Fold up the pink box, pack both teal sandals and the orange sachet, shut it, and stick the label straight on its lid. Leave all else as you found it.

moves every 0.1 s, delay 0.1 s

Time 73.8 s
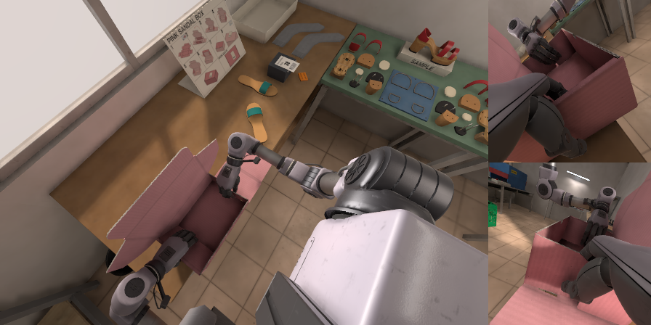C568 R489681289509591460445471422000t515540623i521552624m505553625r489553622l471550610e564648292 L447682237503600505445506417064t515492624i524412626m505413626r486414622l464414610e483649162

L500501498t500495500r500505500
Lt500496500i500499500r500500499l501503499
L499501497t500496500l501503500
Lt500496500l501504500
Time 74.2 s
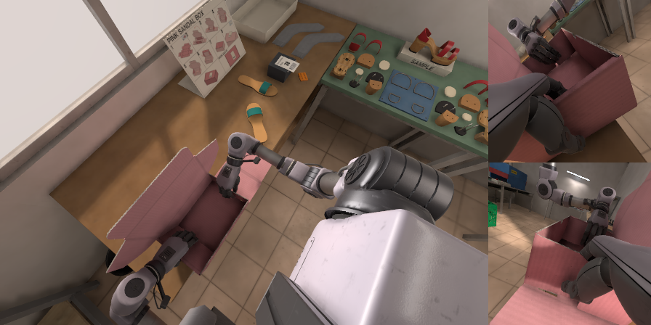C568 R489681289509591460445471422000t515540623i521552624m505553625r489553622l471550610e564648292 L447682237503600505445506417059t515486624i524411625m505412625r486415621l465419609e483649162

L499501498499500501500t500496500r500501501l501505500
L499501498m500500501r500501501
L500500497499500501500t500497500l500499500
L499500497t500497500
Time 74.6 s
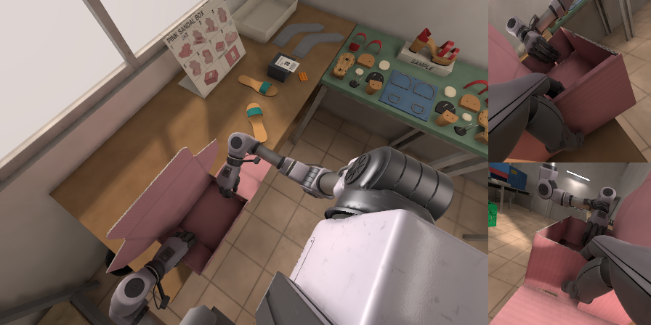C568 R489681289509591460445471422000t515540623i521552624m505553625r489553622l471550610e564648292 L447682237502600504445504417056t515482624i524411625m505412626r486415622l465422609e483649161

L499501497499500500500r500500499
L499501497498500501500t500497500r500500499
L499501497m500500499
Lt500498500r500500501
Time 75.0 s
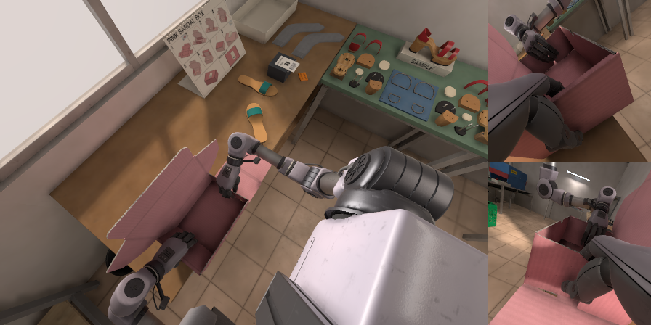C568 R489681289509591460445471422000t515540623i521552624m505553625r489553622l471550610e564648292 L446682236501600502444502417053t515479624i524411625m505411626r486414621l465421609e483649161

Lt500498500
Lt500498500
Lt500498500
Lt500498500r500500499
Lt500498500
L502500501
L504500503501500499500t501496499i500505500m500502500r500501500l499496500
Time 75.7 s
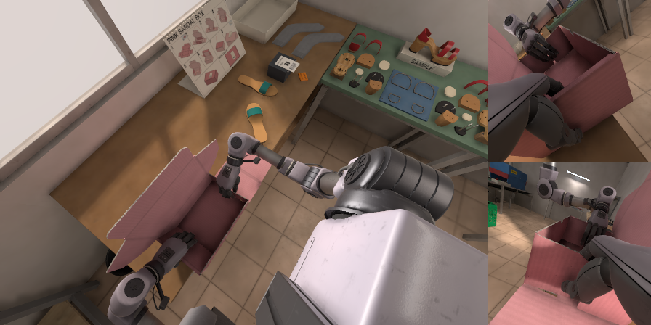C568 R489681289509591460445470422000t515540623i521552624m505553625r489553622l471550610e564648292 L446682236501600502444502417050t515476624i524410625m505411625r486413621l465420609e483649162

Lt502482495i499512500m500506500r500503501
Lt503467488i499518499m500509499r500505500
Lt504463485i499517499m500509499r500505500l500502500
L502500501t505465486i499515498m500509499r500505500l500502500
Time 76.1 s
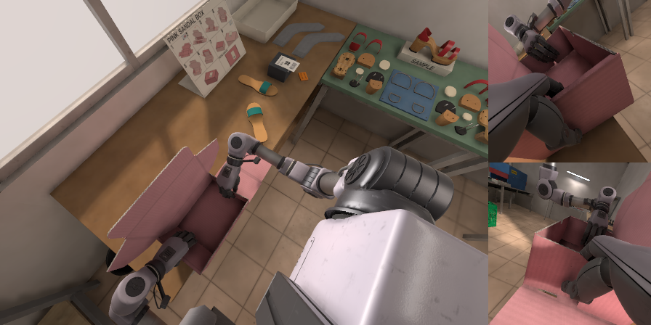C568 R490681288509591459445470422000t515540623i521551624m505553625r489553622l471550610e565648293 L447682236501600502445503417034t514469622i523422625m505418624r486417621l464417609e483649162

Rt504527488m500484489 Lt505472489i499514498m500508500r500505500
Li499516497m500507499r500505500l500502500
L502500501t505473488r500505500
Lr500505500
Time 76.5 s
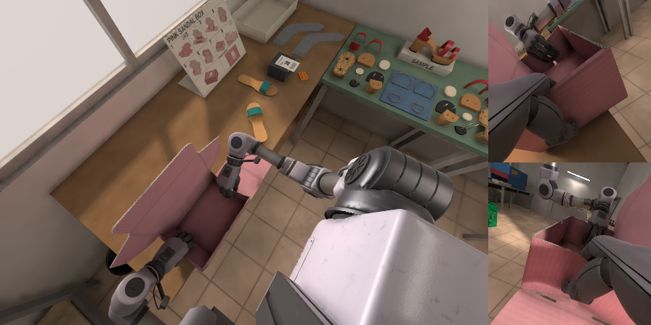C568 R490681289509591460445470422000t514539623i521550624m505553625r489554622l471550610e565648293 L447683236502600502445503417025t514464622i523424625m505423624r487423621l465420609e483649162

Lr500504499l500502500
L502499502r500504499
hold
Li499514497l500502500
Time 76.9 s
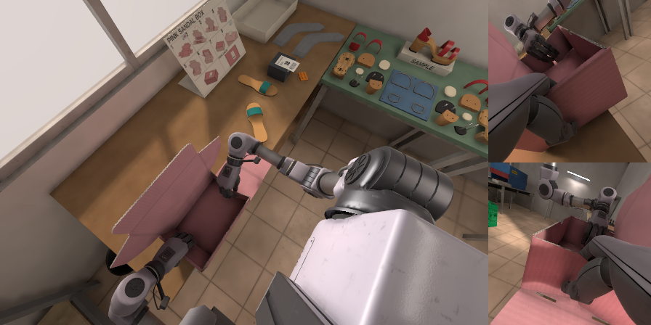C568 R490681289509591460445471422000t514539623i521550624m505553625r489554622l471550610e565648293 L447683236502600502445503417024t514464622i523425625m505424624r487425621l465422609e483649162

L501499500i499514497
L500499498i499514497l500502500
L499499498502500499500t505474488i499514497l500502500
L499499498503500498500t505473488i499517496m500507498
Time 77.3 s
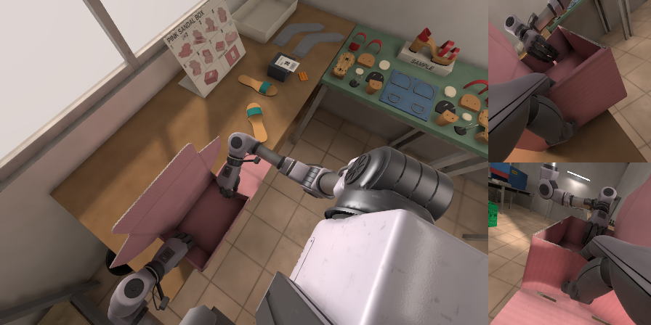C568 R490681289509591460445471422000t514539623i521550624m505553625r489554622l471550610e565648292 L446682236502600503444503417023t514462622i523425625m505424624r487425621l466424609e482649160

L499499498504500497500i499517496m500508498r500504500l500502500
L500498498504499497500i499517496l500502500
L499498498504499497500r500504499
L499497497505500497500t505473488i499516496m500507499r500505499l500502500
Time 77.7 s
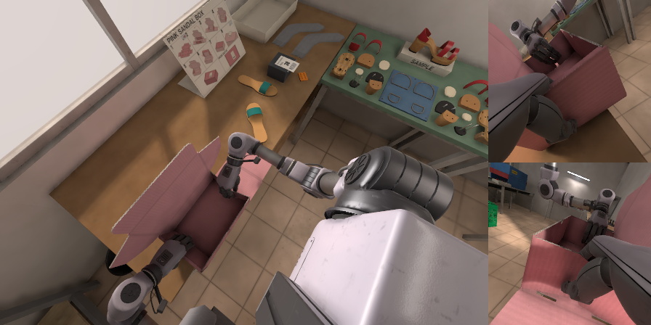C568 R490681289509591460445470422000t514539623i521550624m505553625r489554622l471550610e564648292 L446682235505600507445509417019t514461622i523427625m505426624r487426622l466426609e481648158

L498497496505500497500l500502500
L498498496505500497500t505472487i499516496m500507498
L498499496505500497500l500502500
L498498496505500496500i499515496l500502500
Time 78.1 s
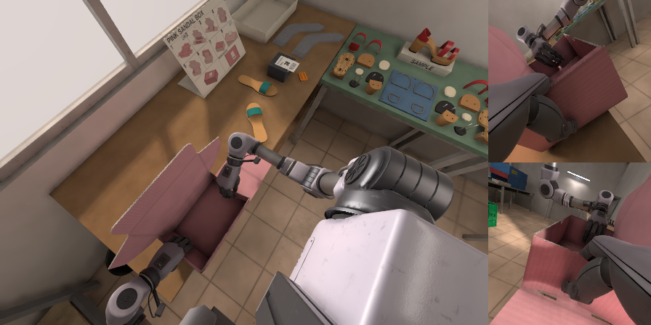C568 R490681289508591460445470422000t514539623i521551624m505553625r489554622l471550610e564648292 L446682234508599513445515418018t514461623i523428625m505428624r487428621l467427609e480648156

L498498497505499497500t506472486i499514496l500502500
L498498498l500502500
Lm500504499l500502500
Ll499502500
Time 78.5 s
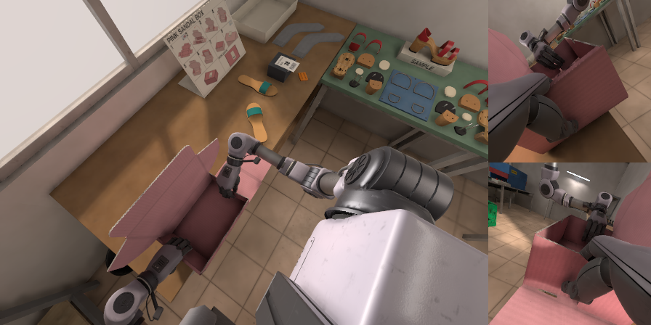C568 R489681289508591460445470422000t514540623i521551624m505553625r489553622l471550610e565648292 L445681233510598515444518419018t515462623i523429625m505429624r487429621l467428609e480647155

Li500513497l499502500
L501500502500498500500l499502500
Rt505527488i498481490m500484488 L503504505495498503500i500513496l499502500
L504504506491499505500i500513496l499502500
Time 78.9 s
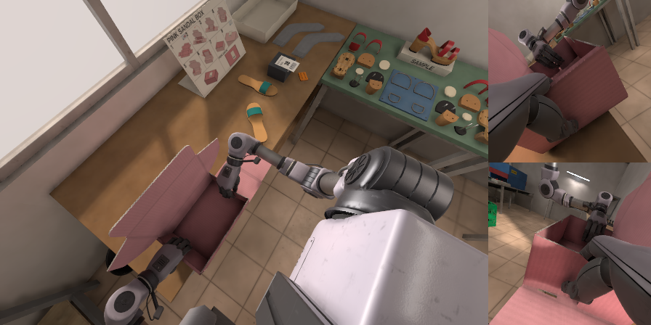C569 R489681288508591460445470422000t515539623i521551624m505553625r489553622l471550610e565648293 L445682234507599511444513418017t515461623i523429625m505429624r487429621l467429609e481648157

L504503505490499506500i500513496m500505498
L503500503493499504500t505471485i500512497m500504499
L502500501499499500500t505470485i500512497
L501499500502500498500i500512498
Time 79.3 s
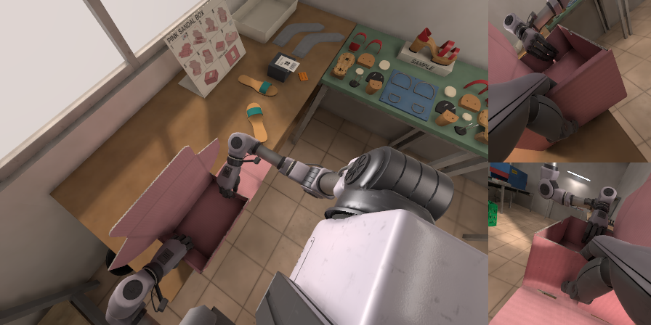C568 R490681289508591460445470422000t515539623i521551624m505553624r489553622l471550610e565648292 L445682235501600502445503417017t514462623i523430624m505429623r487429621l467430609e482649160

L501499499503500498500i500512498
L501499499504500498500
L501500499504500497500t506469485i500514497m500506499r499502500l500502500
L501500499503500497500
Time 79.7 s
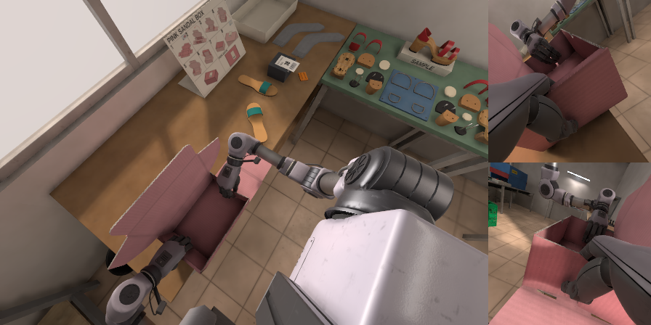C568 R490681289508591460445470422000t515539623i521551624m505553624r489553622l471550610e565648292 L445682234505600508445509417017t514461623i523430625m505429624r487429621l467430609e481648158

L501499498504499497500
L500499498504499497500
L500499498504500497500
L499498498504500497500i500513496r499503499l500502500
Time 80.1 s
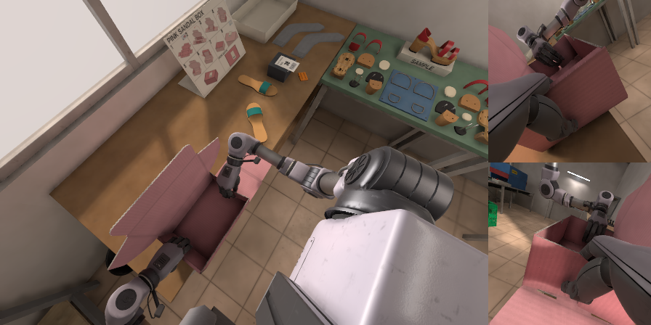C568 R490681289508591460445470422000t515539623i521551624m505553624r489553622l471550610e565648292 L445682234509599513445515418016t515461623i523430625m505430624r487429621l467430609e480648156

L499498497505499497500i500513496r499503499l500502500
Lt505470485i500513496r499502500l500502500
Li500512496r499501500l500502500
L499498500i500512497r499501500l500502500
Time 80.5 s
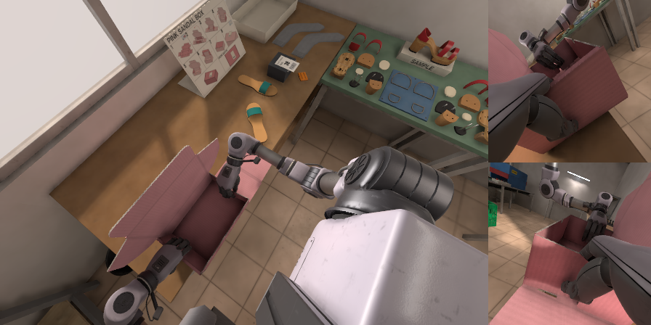C568 R490681289508591460445470422000t515540623i521551624m505552624r489553622l471550610e564648292 L445681233510598514444517419015t515461624i522431625m505431624r487430621l467430609e480647155

Li500512497r499502500l499502500
Li500512497r499502500l499502500
L501501501500498499500i500512497r499502500l499502500
L503504504496498503500i500512497r499502500l499502500
L504504505492499505500i500512497r499502500l499502500
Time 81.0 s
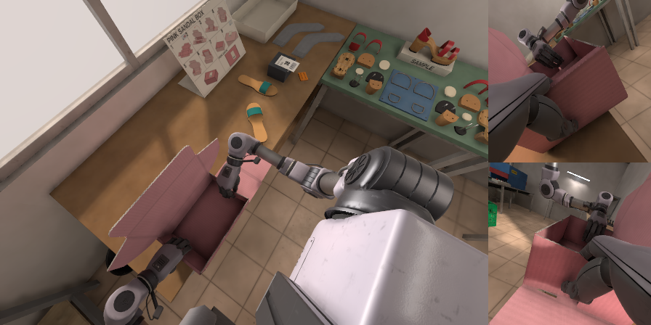C568 R489681288508591460445470422000t515539623i521551624m505553624r489553622l471550610e565648293 L445682234506599511444513418015t515461624i522431625m505431624r487430621l467431609e481648157

L505503504490499506500i500512497r499503499l499501500
L503501503493499504500i500512497r499503499
L502500501499499500500i500511497r499502500
L501500499502500498500i500511497r499502500
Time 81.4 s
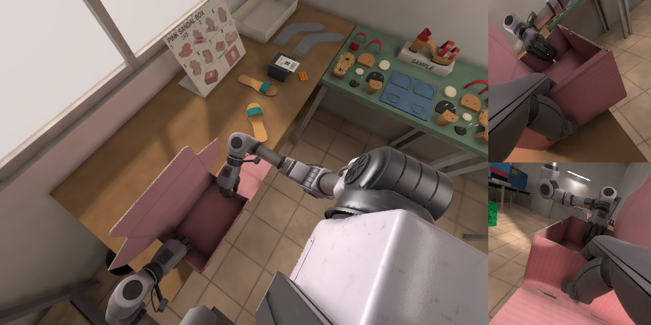C568 R490681289508591460445471422000t515539623i521551624m505553624r489553622l471550610e565648292 L445682235501600502445502417015t514462624i522432624m505431623r487431621l467432609e482649160

L501500499503500497500i501511497r499502500
L501500499504500497500i501511497r499503499
L501499498504500498500i501511497r499502499
L501499498503500498500i501511497r499502499
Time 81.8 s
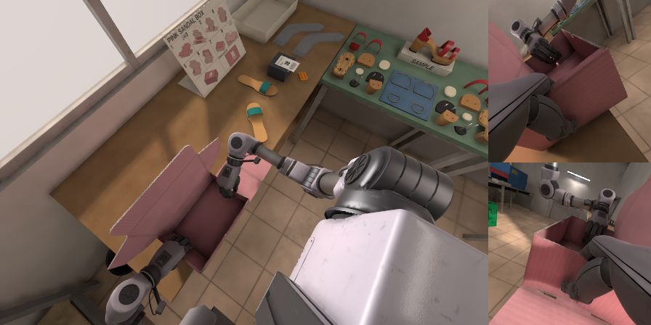C568 R490681289508591460445470422000t515539623i521551624m505553624r489553622l471550610e565648292 L445682234505600508445509417014t514460624i522432624m505431624r487431621l467431609e481648158

L501499499504500497500i501511497r499502500l500501500
L501500498504500497500t506471485i501511497r499502500
L501499498504500497500i501511497r499502500l500502500
L500499498504499497500i501511497r499503499l500502500
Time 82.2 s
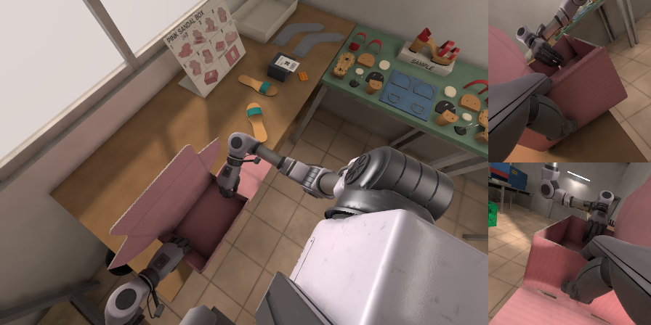C568 R490681289508591460445470422000t515539623i521551624m505553624r489553622l471550610e565648292 L445681234508599512445515418014t514460624i522432624m505431624r487431621l467431609e480648156

L499498498505499496500i501511497r499503499l500502500
L499498498i501510497r499502499l500502500
Li501510498r499502500l500502500
Li501510498r499501500l500502500
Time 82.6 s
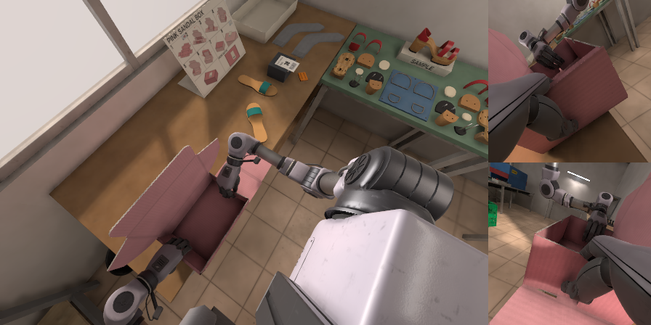C568 R490681289508591460445470422000t515539623i521551624m505552624r489553622l471550610e565648292 L445681234509599514444517419014t515461624i522432625m505432624r487432621l467431609e480647155

Li501510498r499501500l500502500
Li501510497r499502500l500502500
L501501501499498500500i501510497r499502500l499502500
L503504503493498504500i501510497r499502500l499502500
L504504505489498507500i501510497r499502499l499501500
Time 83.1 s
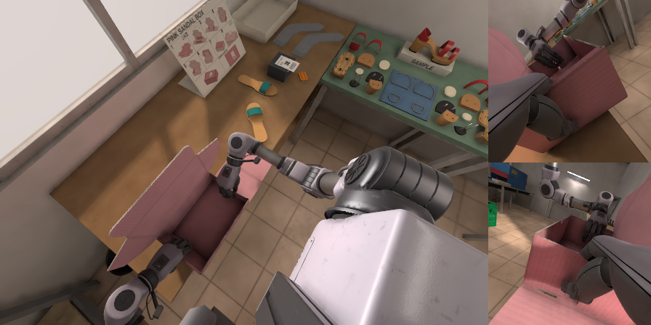C568 R489681288508591460445470422000t515539623i521551624m505552624r489553622l471550610e565648293 L445682234506599509444510418014t515460624i522432625m505431624r487432622l468432609e481648157

L504503505486499509500t505469485i501512497m500506498r499503499l499502500
L503501503490499506500i501512497r499502499
L502500501498499501500t505468484i501512497r498501500l500502500
L501500499503499497500i501511497r498501500
